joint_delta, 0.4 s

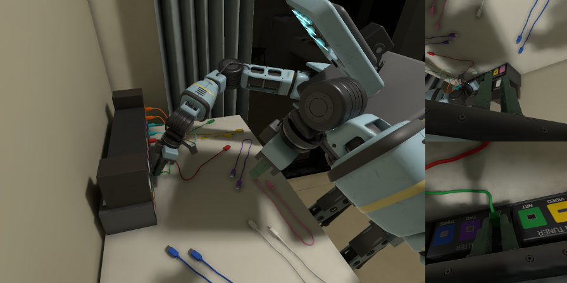R joints 133 32 -113 81 76 -55 56, 701 -214 836, 49 0 -87, 0 100 0, 15. L joints 132 48 -62 112 -77 90 -165, 486 159 1093, 30 -41 -86, 80 60 0, 14. Torso joints 324. Base. Camera 668 522 1433, -19 -81 -56, -97 25 -2

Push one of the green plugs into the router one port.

R490488504469497513488492 L498498498495498499496500
